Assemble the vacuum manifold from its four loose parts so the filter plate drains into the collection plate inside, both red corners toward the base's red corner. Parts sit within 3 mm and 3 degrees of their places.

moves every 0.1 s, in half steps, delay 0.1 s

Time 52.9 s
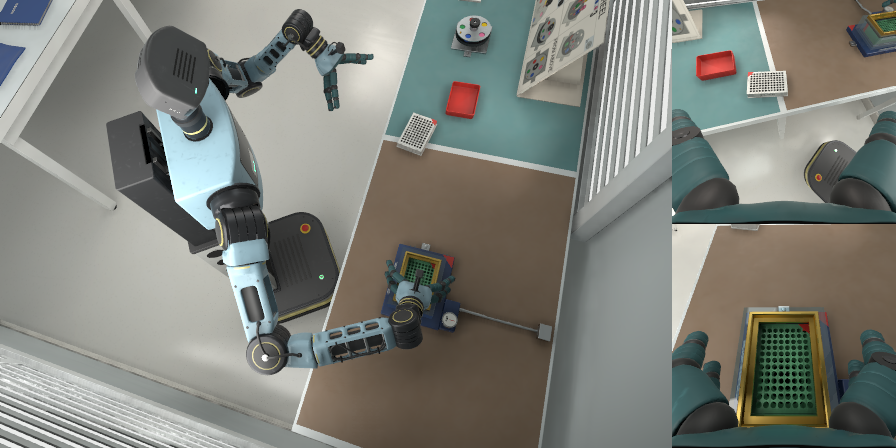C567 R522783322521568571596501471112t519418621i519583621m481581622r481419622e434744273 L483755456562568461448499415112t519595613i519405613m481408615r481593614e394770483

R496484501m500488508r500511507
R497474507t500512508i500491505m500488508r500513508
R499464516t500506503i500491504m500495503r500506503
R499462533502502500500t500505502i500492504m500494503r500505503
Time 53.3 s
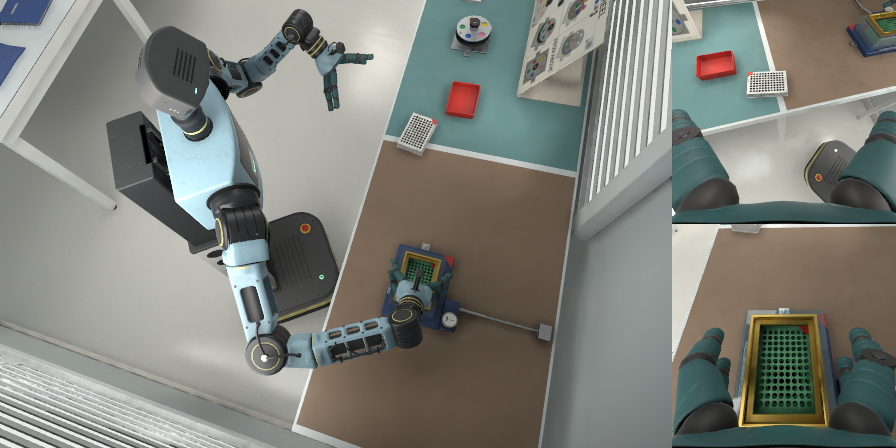C567 R522780322521568570596501471112t519431630i519573627m481570629r481430629e434744273 L483755456562568461448499415112t519595613i519405613m481408615r481593614e394770483

R502468550i500495503r500504502e512486496
R503480572502504500500i500497502m500496501e517482495
R504492592t500502500i500499500
R503500611500504500500t500505501i500494502m500493502r500507502
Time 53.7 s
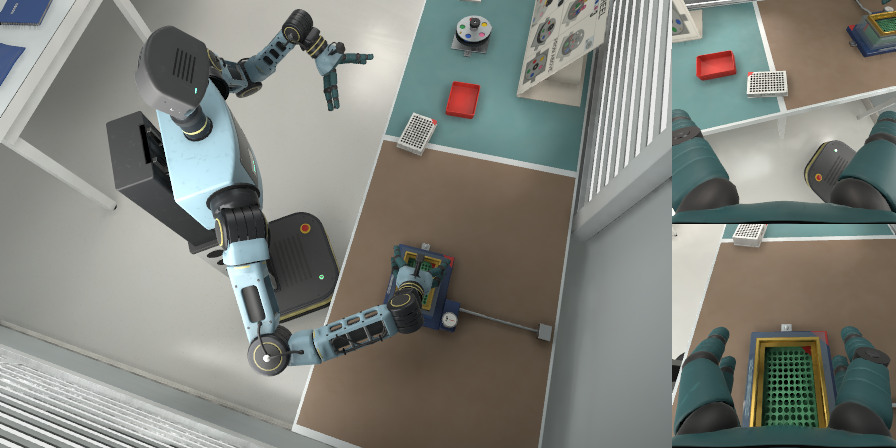C567 R522776331522567570595501469112t519435631i519567630m481565631r481434631e436741272 L483755456562568461448499415112t519595613i519405613m481408615r481593614e394770483

R506504625500506498500t500500499i500498501m500500499r500501500
R505506631502506498500t500499500m500501500
R505506633502506498500m500503499e565502526
R507506633502506498500t500499500e562540545
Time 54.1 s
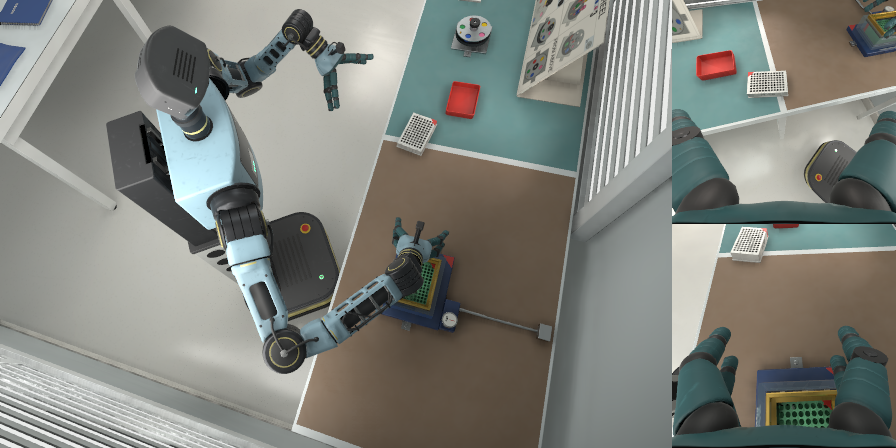C567 R524777352524568569594501467112t519436631i519565631m481564631r481436632e444737273 L483755456562568461448499415112t519595613i519405613m481408615r481593614e394770483

R507506635502506498500
R508504638502506498500
R506504641502506498500
R506504641502506498500
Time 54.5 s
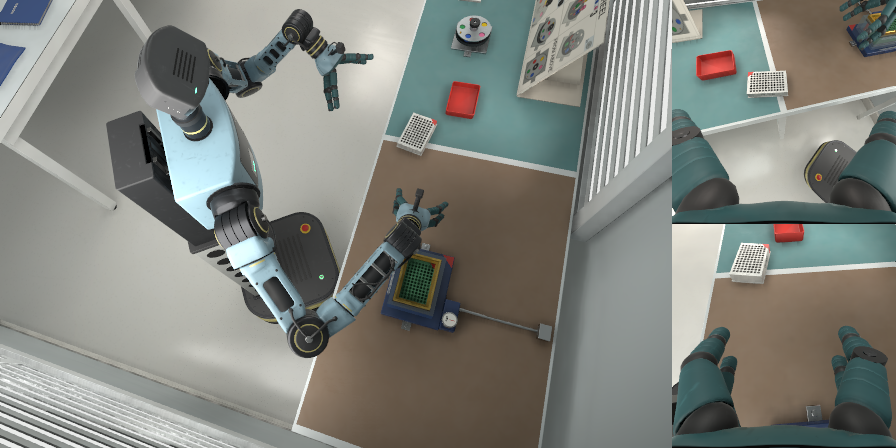C567 R526778374527567569593501463112t519435631i519565631m481565631r481436631e454745282 L483755456562568461448499415112t519595613i519405613m481408615r481593614e394770483

R506504639502506498500
R508504638502506498500
R508506638502506498500
R506506639500506498500
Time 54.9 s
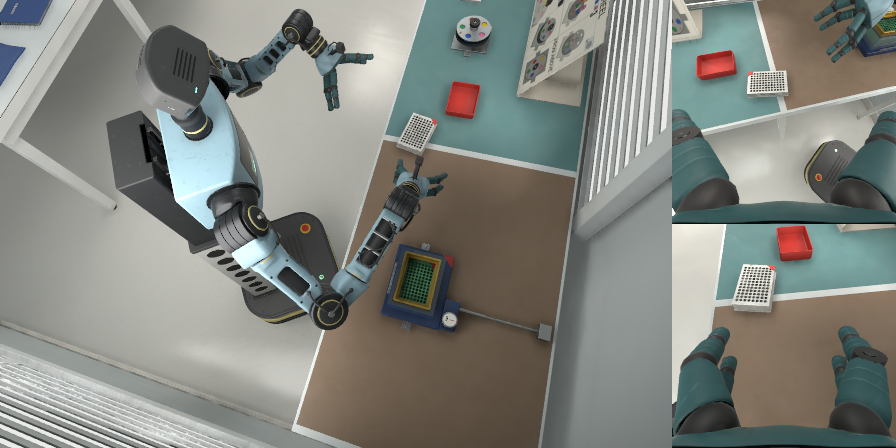C567 R527780397529567568592501460112t519435631i519565631m481565631r481436631e463756298 L483755456562568461448499415112t519595613i519405613m481408615r481593614e394770483

R506506639500506498500
R505504637500508498500
R505504635
R506506627502506500500
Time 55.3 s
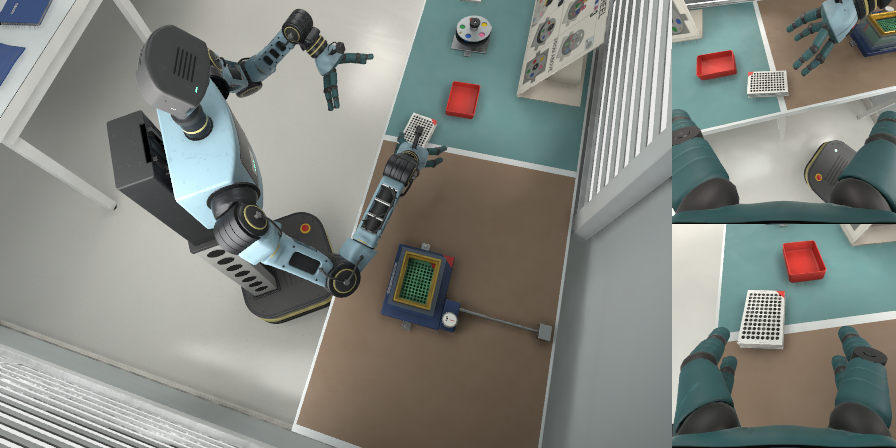C567 R529781420532567567590500457112t519435631i519565631m481565631r481436631e470761318 L483755456562568461448499415112t519595613i519405613m481408615r481593614e394770483

R504510615502506500500
R503516597
R502522577500504498500
R501522555
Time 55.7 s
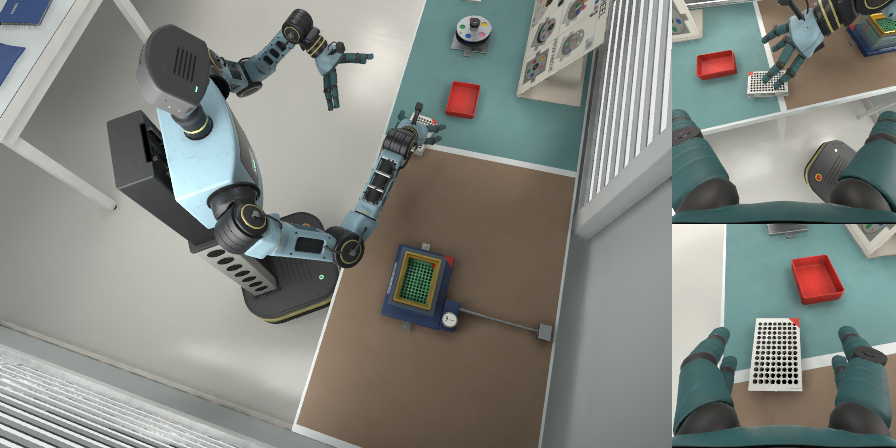C567 R530783439533567567589501455112t519435631i519565631m481565631r481436631e472761336 L483755457562568461448499415112t519595613i519405613m481408615r481593614e393770483

R499522533500502498500
R499516516
hold
hold
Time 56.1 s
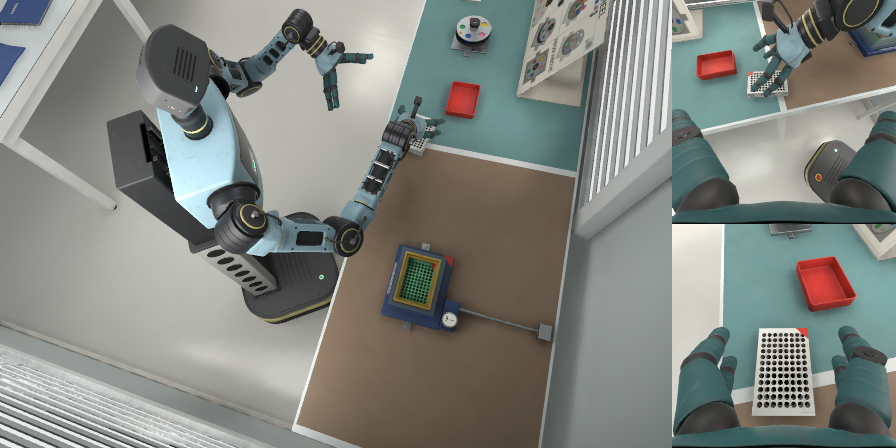C567 R530787445534567566589500454112t519435631i519565631m481565631r481436631e472760343 L483755457562568461448499415112t519595613i519405613m481408615r481593614e393770483

hold
hold
hold
hold
R498498498
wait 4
R499500496e505496495
hold
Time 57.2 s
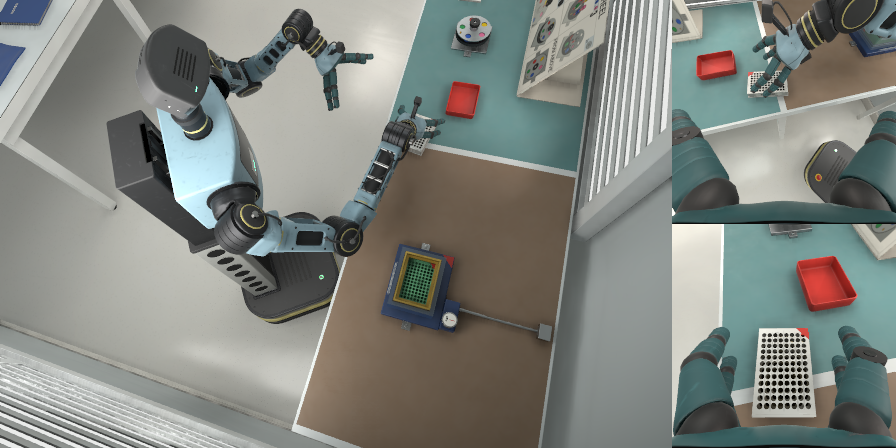C567 R530787445534567566589500454112t519435631i519565631m481565631r481436631e472761344 L483755457562568461448499415112t519595613i519405613m481408615r481593614e393770483

hold
hold
hold
R498508498t500505500i500490500m500495500r500504500
R498520498
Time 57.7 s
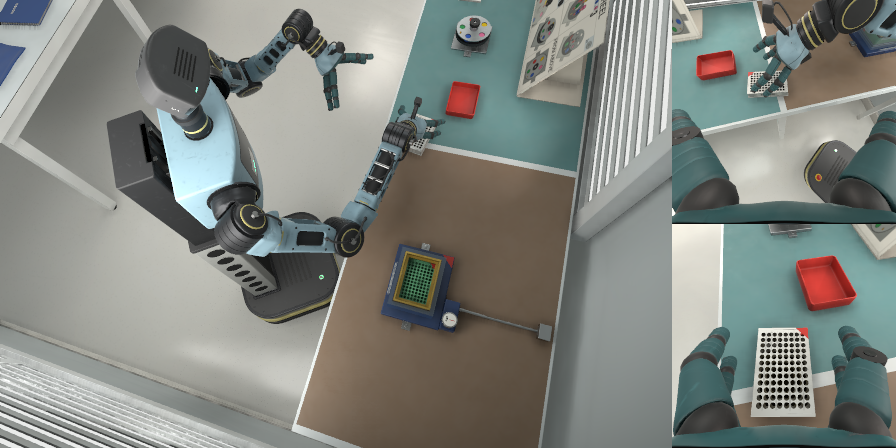C567 R531787445534567566589500454112t519435631i519565631m481565631r481436631e472760343 L483755457562568461448499415112t519595613i519405613m481408615r481593614e394770483

R497534496t500505500i500496500m500495500r500504500
R497540496t500505500i500497499m500495500r500504500
R497538496m500496500r500504500
R498530498m500497500r500504500
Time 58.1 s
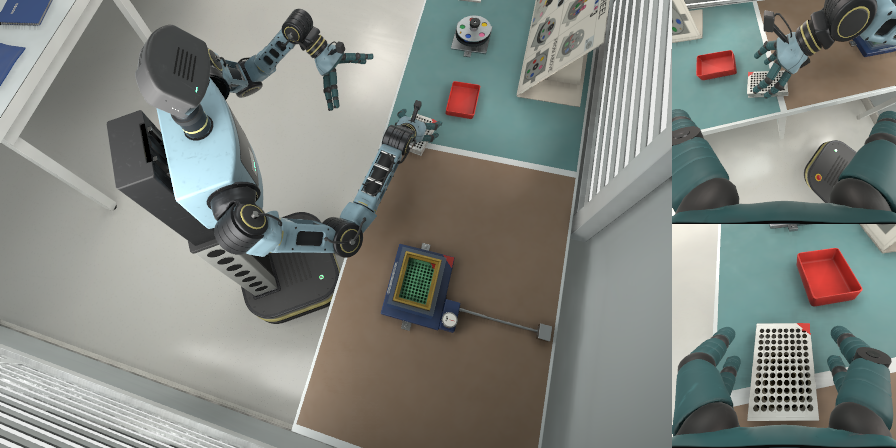C567 R531792445534567566589500454099t519442631i519557632m481559631r481441632e471761343 L483755457562568461448499415112t519595613i519405613m481408615r481593614e394770483

Rt500504501i500494501m500493501r500506501
Rt500501500i500501500m500499500r500501500
Ri500501500
Rt500499499r500499499
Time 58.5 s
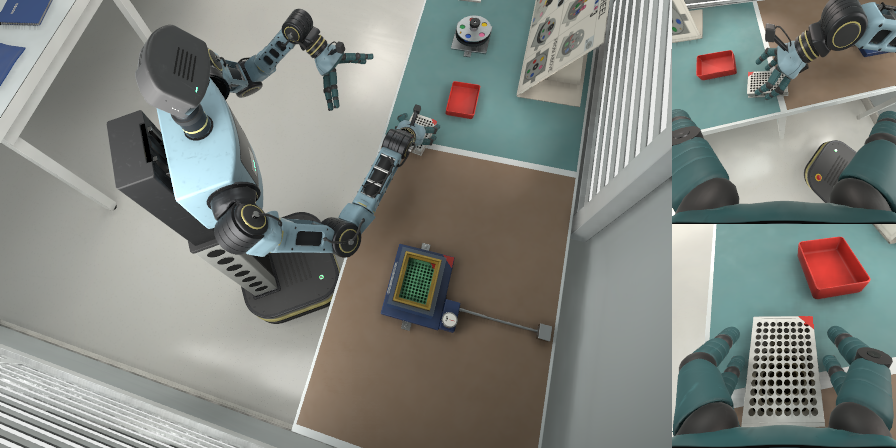C567 R530796445534567566589500454091t519446632i519553632m481553632r481446632e470762344 L483755457562568461448499415112t519595613i519405613m481408615r481593614e394770483

hold
Rt500499500
Rt500512500i500489500m500489500r500510500
Rt500513500r500512500
Rt500512500i500489500m500489500r500512500
Rt500505500i500489500m500490500r500511500
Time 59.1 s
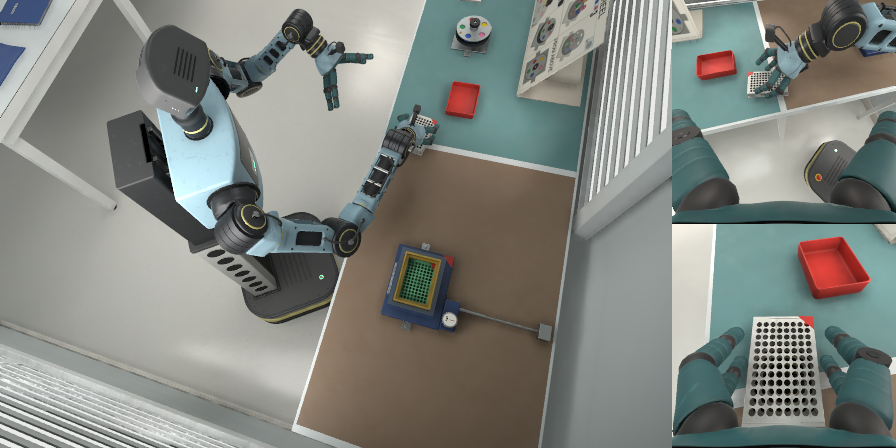C567 R530796445534567566589500454079t519454631i519548631m481548632r481451631e470762344 L483755457562568461448499415112t519595613i519405613m481408615r481593614e394770483

Rt500505500i500496500m500502500r500498500
Ri500496500r500498500
Rt500502500i500497500m500496500r500505500
Rt500508500i500485499m500483500r500518500
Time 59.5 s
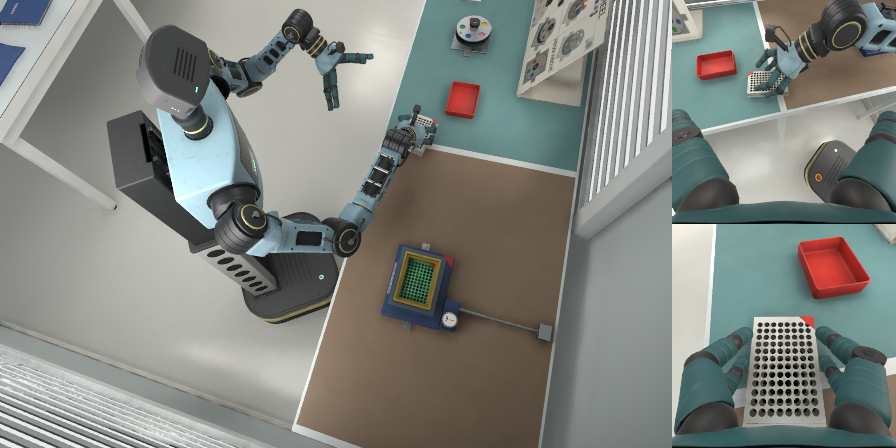C567 R530796445534567566589500454064t519461631i519541631m481548631r481452631e470762344 L483755457562568461448499415112t519595613i519405613m481408615r481593614e394770483

Rt500517498i500473495m500469497r500531497
Rt500521495i500468491m500461493r500539493
Rt500494501i500509501m500491500r500509500
Rt500486502i500520503m500490500r500510500
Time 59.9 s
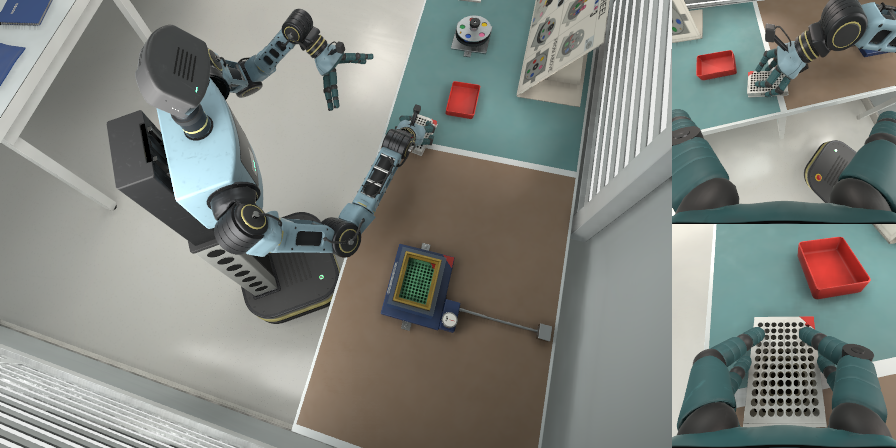C567 R530796445534567566589500454026t519476629i519518628m481546631r481455631e470762344 L483755457562568461448499415112t519595613i519405613m481408615r481593614e394770483

Rm500488499r500511499
Rm500486499r500514499
R498492498m500484499r500515499
R498484498m500483499r500517499
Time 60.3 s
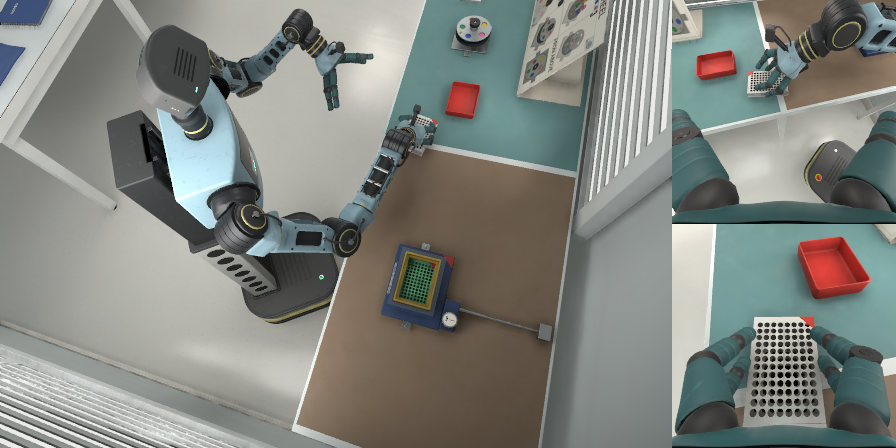C567 R530796445534567566589500454057t519463631i519536631m481546631r481454631e470762344 L483755457562568461448499415112t519595613i519405613m481408615r481593614e394770483

R499466496m500481499r500518499
R499446496m500480499r500520499
R499428496m500478498r500522499
R498420498m500477498r500523498
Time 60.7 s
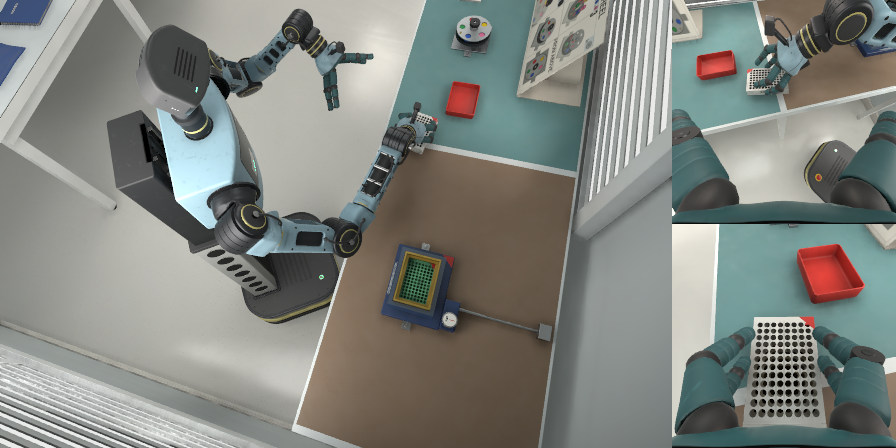C567 R530791444535567566589500454059t519462631i519538631m481546631r481454631e471761343 L483755457562568461448499415112t519595613i519405613m481408615r481593614e394770483

R498426498m500475498r500525498
R498440498m500474497r500526498
R498462498m500472497r500528497e512484500
Rm500471497r500529497
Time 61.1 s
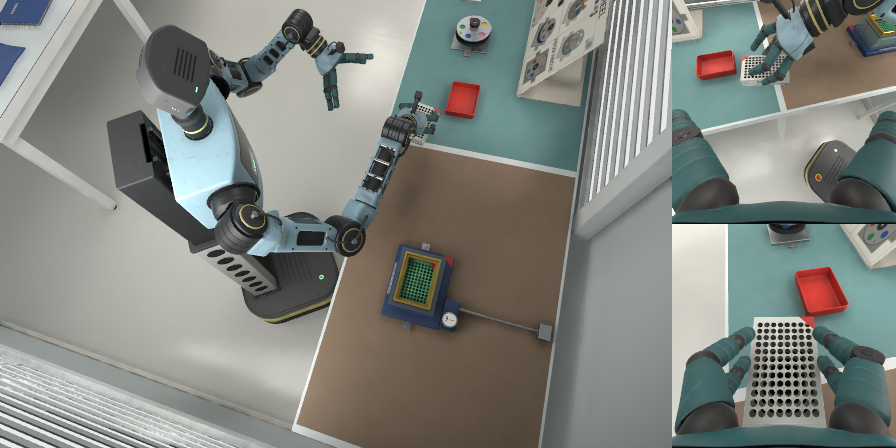C567 R530779444535567566589500454059t519462631i519538631m481546631r481454631e473759343 L483755457562568461448499415112t519595613i519405613m481408615r481593614e394770483

Rm500470496r500531496
Rm500468496r500532496
Rm500467495r500533495
Rm500465495r500535495
R497498496m500464494r500536494
R498498490m500463494r500537494
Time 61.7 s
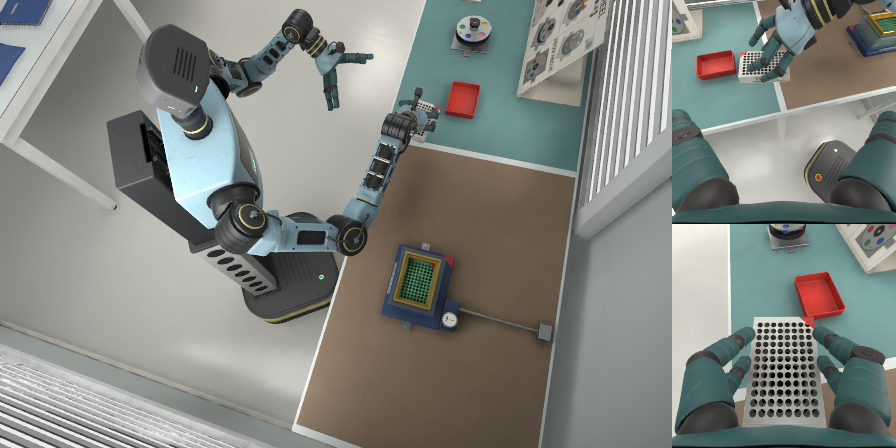C567 R530777444534567566589500454059t519462631i519538631m481545631r481454631e474757343 L483755457562568461448499415112t519595613i519405613m481408615r481593614e393770483

R497498482m500462493r500539493
R496496464500498500500m500460492r500540492
R494496446m500459492r500541492
R494496424500496500500m500458491r500543491
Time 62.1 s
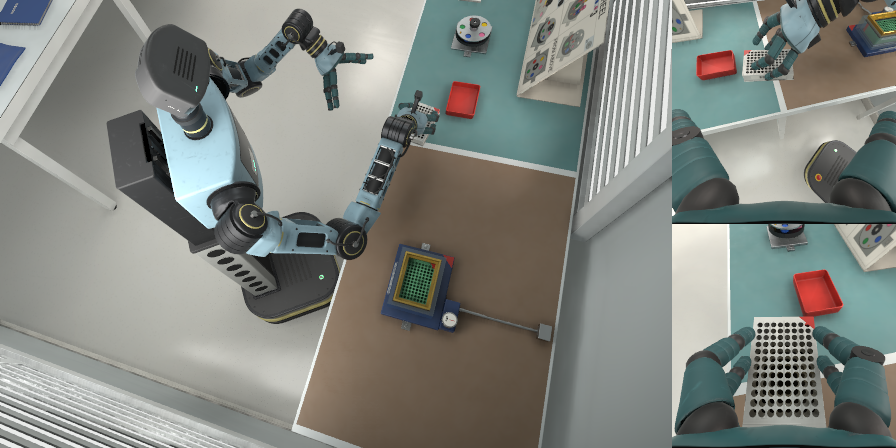C567 R530777441534567566589500454059t519462631i519538631m481545631r481454631e474758341 L483755457562568461448499415112t519595613i519405613m481408615r481593614e393770483

R491496404m500457490r500544490
R492494386500494500500m500456490r500545490
R488494374m500455489r500546489
R489496366500494502500m500454489r500547489e477492382
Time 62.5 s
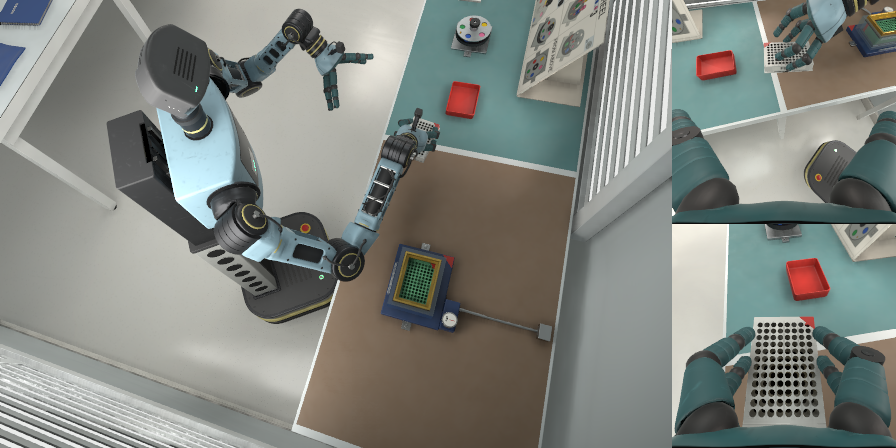C567 R529776425533566567590500456059t519462631i519538631m481545631r481455631e472760328 L483755457562568461448499415112t519595613i519405613m481408615r481593614e393770483

R489496364500494502500m500453488r500548488
R489494364500492500500
R489494364498492500500
R489494364498492500500
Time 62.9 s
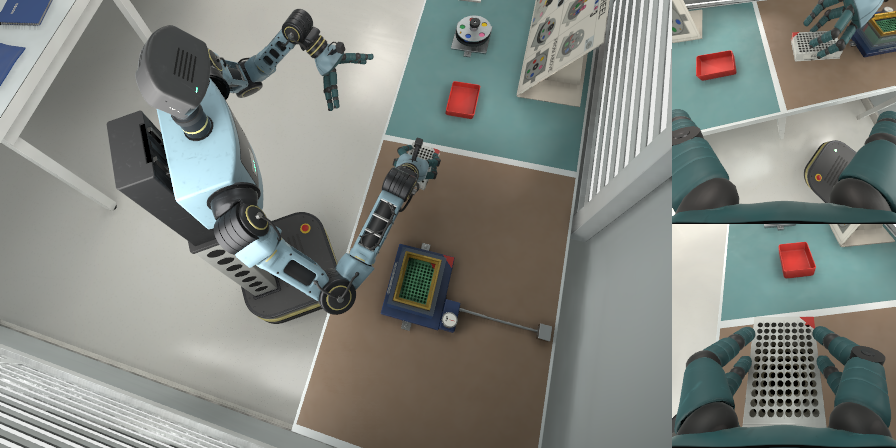C567 R527775403531566568591500459059t519462631i519538631m481545631r481455631e467759308 L483755456562568461448499415112t519595613i519405613m481408615r481593614e394770483

R489494364
R489494364500494502500
R489494364500494502500
R489494364500492500500
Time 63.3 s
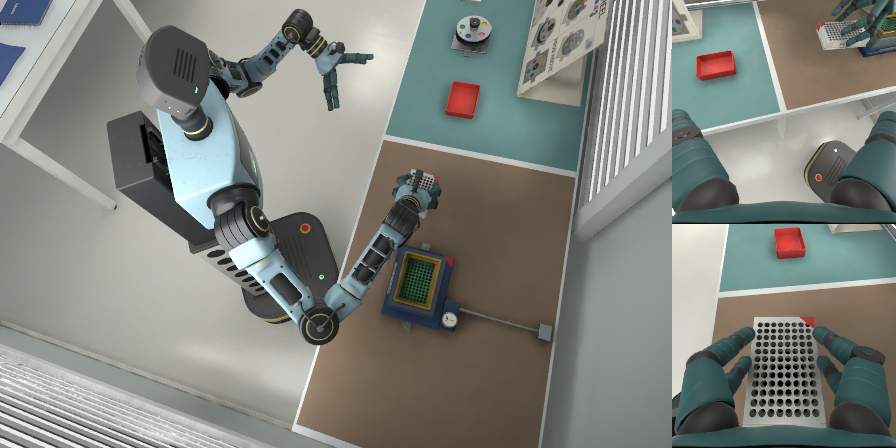C567 R526775380528566569592501462059t519462631i519538631m481545631r481455631e459751289 L483755456562568461448499415112t519595613i519405613m481408615r481593614e394770483

R489494364498492500500
R489492366
R489492368498494500500e439458457
R487492368500492500500
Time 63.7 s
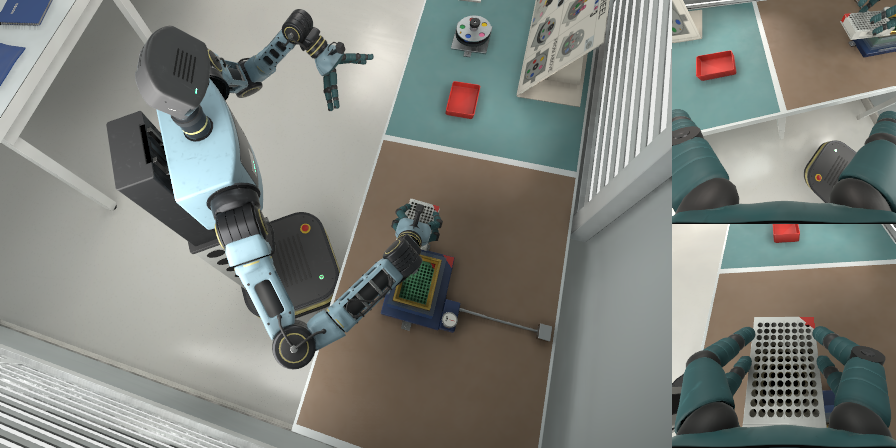C567 R524774357526566570594501465059t519462631i519538631m481545631r481455631e449738275 L483755456562568461448499415112t519595613i519405613m481408615r481593614e394770483

R487494368
R488498374498494500500
R490502386498496500500
R491506406498496500500
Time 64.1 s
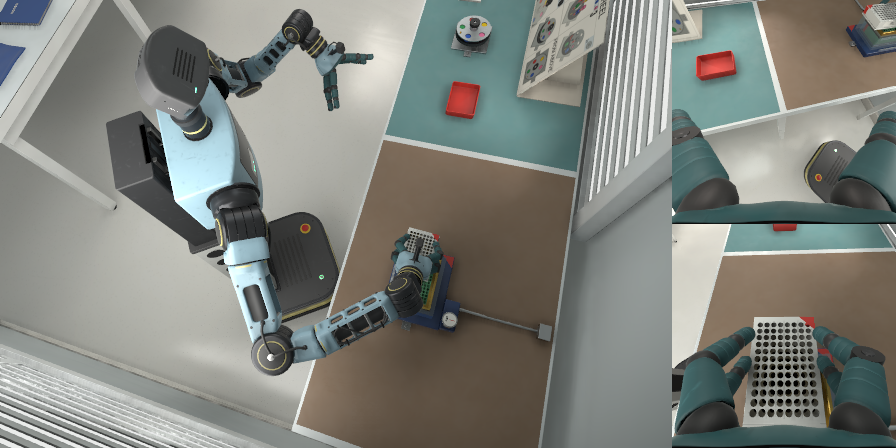C567 R523773336523566571595500469059t519462631i519538631m481545631r481455631e438740272 L483755456562568461448499415112t519595613i519405613m481408615r481593614e393770483

R492512424
R494514448
R495514466498498502500
hold
